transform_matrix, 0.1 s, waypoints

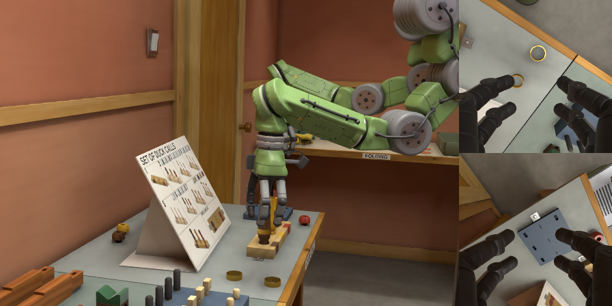R 492 -305 1018, 0 0 -100, -87 50 0, 46, tips 18 -31 147, 18 31 147, -18 31 146, -18 -31 147. L 395 352 975, 4 3 -100, -50 87 0, 48, tips 19 32 146, 18 -32 147, -18 -32 147, -18 31 147. Base. Camera 156 1535 1301, 26 -95 -15, -96 -26 3
right matrix: -0.497 -0.868 -0.001 0.492 -0.868 0.497 0.001 -0.305 -0.001 0.001 -1.000 1.018; gripper: 0.046; thumb: 0.018 -0.031 0.147; index: 0.018 0.031 0.147; middle: -0.018 0.031 0.146; ring: -0.018 -0.031 0.147
left matrix: -0.866 -0.498 0.042 0.395 -0.497 0.867 0.028 0.352 -0.050 0.003 -0.999 0.975; gripper: 0.048; thumb: 0.019 0.032 0.146; index: 0.018 -0.032 0.147; middle: -0.018 -0.032 0.147; ring: -0.018 0.031 0.147
base: 0.000 0.000 0.000

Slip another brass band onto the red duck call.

right matrix: -0.498 -0.867 0.000 0.490 -0.867 0.498 0.000 -0.305 0.000 0.001 -1.000 1.019; gripper: 0.047; thumb: 0.018 -0.032 0.147; index: 0.018 0.032 0.147; middle: -0.018 0.031 0.147
left matrix: -0.864 -0.503 0.039 0.390 -0.502 0.865 0.030 0.355 -0.048 0.006 -0.999 0.916; gripper: 0.049; index: 0.018 -0.033 0.147; middle: -0.018 -0.031 0.147
base: 0.001 0.000 0.000
